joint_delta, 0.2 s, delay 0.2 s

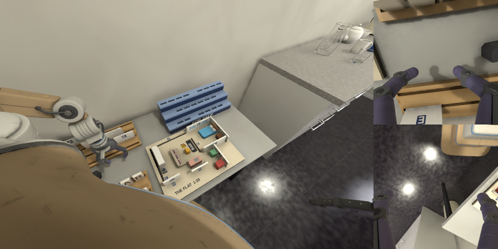R joints 128 49 -118 137 -74 17 84, 281 -301 280, 0 0 -100, 0 100 0, 126, tips 0 -74 146, 0 74 147. L joints 72 94 -114 129 -54 -21 79, 144 449 81, -2 -4 -100, -79 62 -1, 53, tips 0 35 146, 0 -35 146. Torso joints 559. Base. Head 29 52. Camera 82 37 662, 54 30 -79, 48 -88 0

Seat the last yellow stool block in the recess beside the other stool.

R498499499498500498499500t500500500i500500500 L495704432422582589185501t500500500i500499500 B500500500 E499500
